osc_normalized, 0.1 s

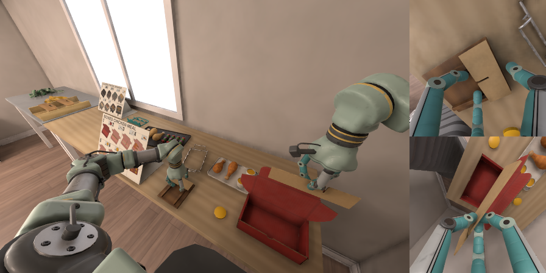R 467 -87 329, 0 0 -100, 100 -1 0, 1, tips 0 -9 146, 7 5 145, -5 5 146. L 438 396 27, 0 0 -100, 100 -2 0, 66, tips 0 65 147, 25 -14 147, -25 -14 147. Base. Head 30 35. Camera 103 46 663, 71 41 -58, 50 -87 0

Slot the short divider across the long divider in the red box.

[0.000, 0.000, 0.000, 0.000, 0.000, 0.000, 1.00, 0.000, 0.000, 0.000, 0.000, 0.000, 0.000, 0.000, 0.000, 0.000, 0.000, 0.000, 0.000, 0.000, 0.000, 0.000, 0.10, 0.000, -0.018, 0.003, -0.008, 0.005, 0.003, 0.010, 0.002, 0.003, 0.000, 0.000, 0.000, 0.000, 0.000]
